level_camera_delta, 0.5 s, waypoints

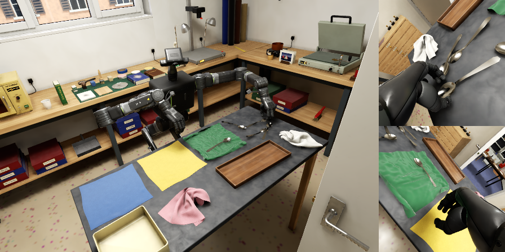R -116 707 1073, 0 100 0, 83 0 -56, 21, tips 15 29 124, 21 64 125, 4 65 125, -12 65 121, -28 66 110. L 439 790 1275, -1 100 4, -36 -4 93, 43, tips 15 -18 124, 24 -76 126, 6 -76 125, -10 -40 66, -21 -39 60. Base. Camera 823, -4 54 84, 100 8 0

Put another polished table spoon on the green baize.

R500500500500500500501t500500500i500500500m500500500r500500500l500500500 L499517501500500500501t500500501i499500500m501499500r500499499l500500500 B500500500
